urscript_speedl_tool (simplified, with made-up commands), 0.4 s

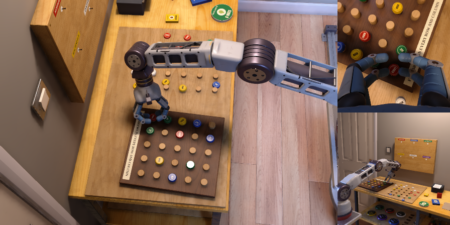R -134 1314 694, 12 87 -48, -97 1 -23, 18, tips 18 -17 131, 18 17 131, -18 18 131, -18 -18 131. Base. Camera 1370, -5 88 48, 100 6 0

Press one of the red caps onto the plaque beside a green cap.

speedl(in_tool([-0.026, 0.001, 0.046, 0.00, 0.00, 0.00]), a=5)
rq_move(242)
set_thumb([0.000, 0.010, 0.000])
set_index([0.000, -0.014, 0.000])
set_middle([0.000, -0.014, 0.000])
set_ring([0.000, 0.014, 0.000])
set_base([0.000, 0.000, 0.000])
